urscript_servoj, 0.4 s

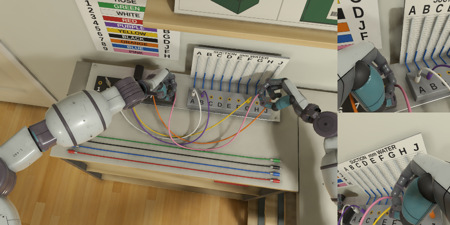R joints 110 53 -72 76 122 -40 21, 941 -252 143, -1 85 -53, 100 1 0, 0, tips 22 49 134, 28 65 136, 9 56 78. L joints 133 37 -106 85 84 -36 67, 931 54 78, -4 -51 -86, -100 -2 6, 0, tips 19 -50 134, 28 -65 137, 9 -56 78. Torso joints 293. Base. Camera 478 -9 1094, 34 6 -94, 16 -99 -1
servoj([1.9220, 0.9271, -1.2540, 1.3179, 2.1288, -0.6909, 0.3707]) # right
rq_move(255) # right
set_thumb([0.022, 0.049, 0.134]) # right
set_index([0.028, 0.065, 0.136]) # right
set_middle([0.009, 0.056, 0.078]) # right
servoj([2.3250, 0.6473, -1.8543, 1.4807, 1.4623, -0.6339, 1.1617]) # left
rq_move(255) # left
set_thumb([0.019, -0.050, 0.134]) # left
set_index([0.028, -0.065, 0.137]) # left
set_middle([0.009, -0.056, 0.078]) # left
set_torso([0.293])
set_base([0.000, 0.000, 0.0000])

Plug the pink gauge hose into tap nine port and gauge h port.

servoj([1.9213, 0.9253, -1.2544, 1.3154, 2.1290, -0.6916, 0.3703]) # right
set_thumb([0.026, 0.060, 0.128]) # right
set_index([0.030, 0.054, 0.129]) # right
servoj([2.3209, 0.6469, -1.8550, 1.4777, 1.4622, -0.6321, 1.1601]) # left
set_thumb([0.027, -0.073, 0.120]) # left
set_index([0.033, -0.043, 0.120]) # left
set_base([0.000, 0.000, 0.0001])
